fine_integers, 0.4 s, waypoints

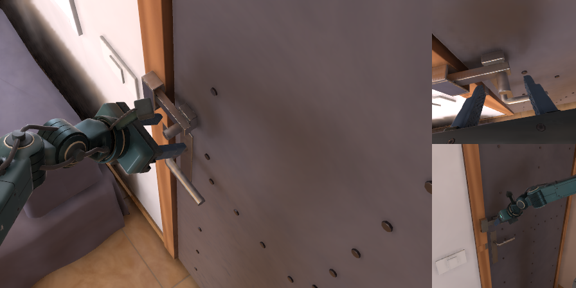R 434 -158 1166, 52 -53 -67, -71 -70 0, 60. Camera 34 -252 1923, 46 1 -89, 13 -99 6
43377,-15832,116623,24115,-10072,10716,5968

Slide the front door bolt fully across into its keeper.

38588,-10892,121586,24132,-10085,10719,5968
